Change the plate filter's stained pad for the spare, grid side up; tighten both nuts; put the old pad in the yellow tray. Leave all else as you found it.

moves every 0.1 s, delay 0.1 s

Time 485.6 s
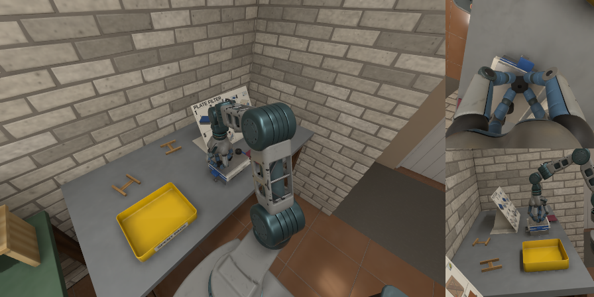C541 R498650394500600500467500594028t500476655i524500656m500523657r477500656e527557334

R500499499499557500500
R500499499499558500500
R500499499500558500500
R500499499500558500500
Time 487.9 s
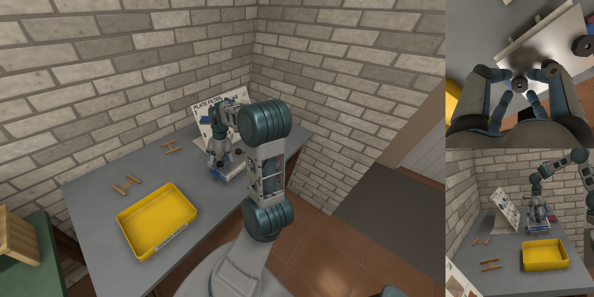C541 R498649394500600500587500451047t500467657i533500658m500533657r466500658e525555334

R500499500500440500500
R499500500500440500500
R500500500500440500500
R500500500500440500500
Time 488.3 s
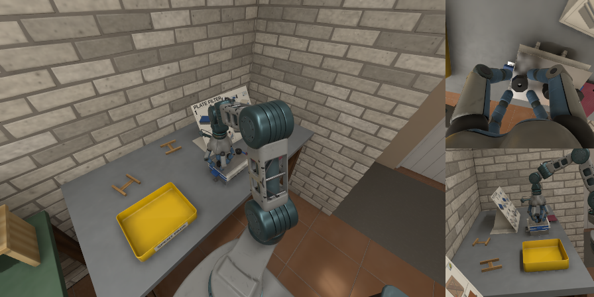C541 R498649394500600500593500537047t500467657i533500658m500534657r466500658e525555334

R500500500500440500500
R500500500500440500500e505503500
R500500500500440500500
R500500499500440500500
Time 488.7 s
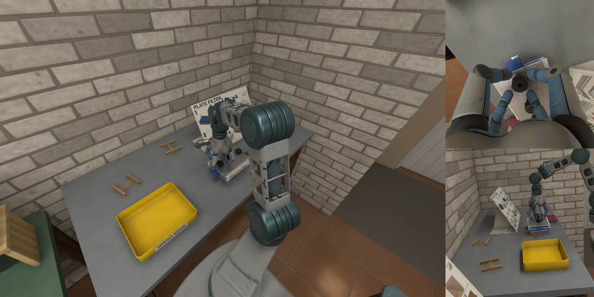C541 R498649394500600500529500596047t500467657i533500658m500534657r466500658e527556334

R499500500500439500500
R500500500500439500500
R501500500500440500500
R500500500500440500500
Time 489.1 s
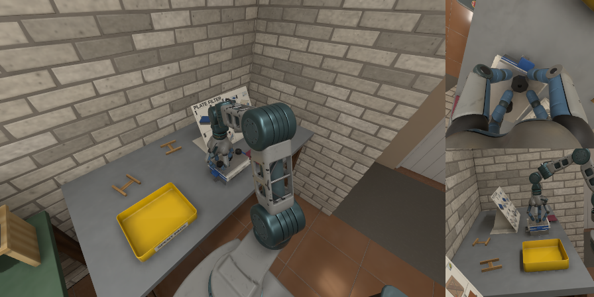C541 R498649394500600500443500582047t500467657i533500658m500534657r466500658e527557334

R499500500500440500500e502504500
R500500500500440499500
R500499500500440499500
R499499500500440500500
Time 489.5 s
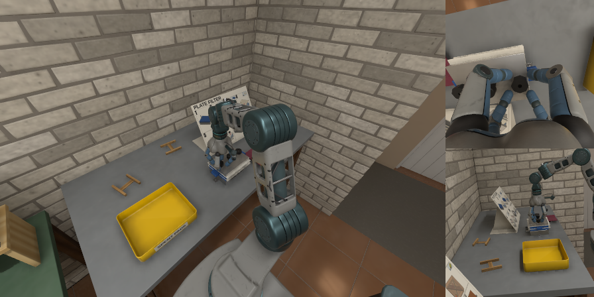C541 R498649394500600500400500506047t500467657i533500658m500534657r466500658e527557334

R500500500500440500500
R501500500500440500500
R500500500500440500500
R499502500501440500500
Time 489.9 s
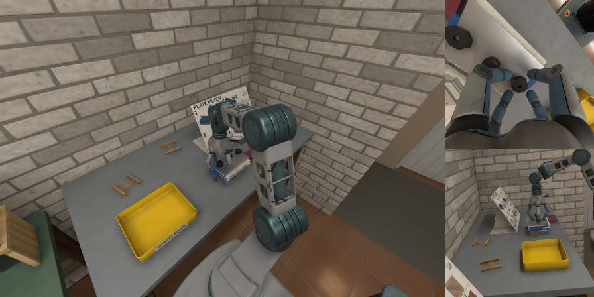C541 R498649394500600499433500426047t500467657i533500658m500534657r466500658e527557335

R500503500501442500500t500504501i494500500m500495501r506500500e502504499
R500502500500454500500t500511501i488500500m500489501r512500500
R500500499500468500500t500511500i489500500m500489500
R500500500500483500500t500507497i489500496m500489496r511500496
